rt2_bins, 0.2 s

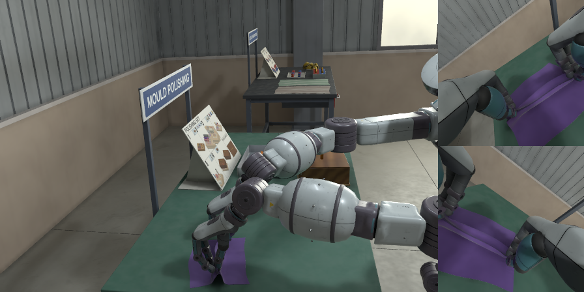R 911 359 26, 1 -1 -100, 100 2 1, 0, tips 19 44 153, 26 60 154, 6 59 154. L 900 547 47, 1 0 -100, -100 -2 -1, 0, tips 21 -48 155, 25 -65 155, 6 -60 153. Base. Camera 627 1549 733, 22 -92 -31, -98 -21 -6

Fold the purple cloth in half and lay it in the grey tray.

0 128 128 130 128 126 128 218 127 105 133 128 153 132 128 146 131 128 128 128 128 128 128 255 128 128 128 128 128 128 128 128 128 128 128 128
